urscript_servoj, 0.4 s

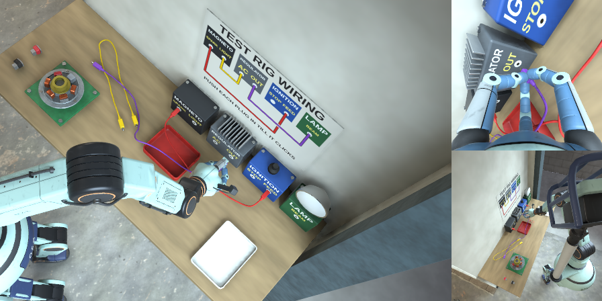R joints -7 41 107 121 35 27, 600 200 57, 55 57 -61, -43 -43 -79, 3, tips 0 -6 140, 10 2 142, -12 3 143. Torso joints 287. Base. Camera 361 -276 1476, 16 34 -92, 99 -4 16
servoj([-0.1174, 0.7141, 1.8605, 2.1081, 0.6061, 0.4792])
rq_move(250)
set_thumb([0.000, -0.006, 0.140])
set_index([0.010, 0.002, 0.142])
set_middle([-0.012, 0.003, 0.143])
set_torso([0.287])
set_base([0.000, 0.000, 0.0000])

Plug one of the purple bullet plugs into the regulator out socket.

servoj([-0.1265, 0.7231, 1.8371, 2.1018, 0.5946, 0.4955])
rq_move(216)
set_thumb([0.000, -0.005, 0.140])
set_index([-0.025, -0.007, 0.112])
set_middle([0.026, -0.004, 0.110])
